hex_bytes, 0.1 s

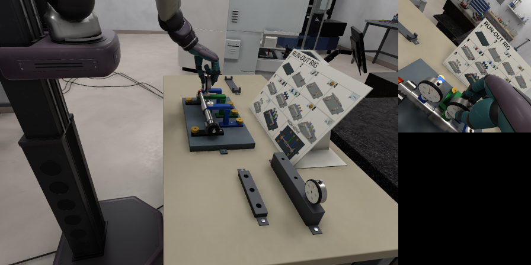R 37 291 799, 6 100 -3, 97 -6 24, 14, tips 16 36 126, 21 67 128, 1 65 131, -10 40 66, -22 39 60. Base. Camera 1331, 2 55 84, 100 -4 0

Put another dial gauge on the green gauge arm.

7FF7FD814800800800FF2800800800800800800800800800800800800800800800800800800
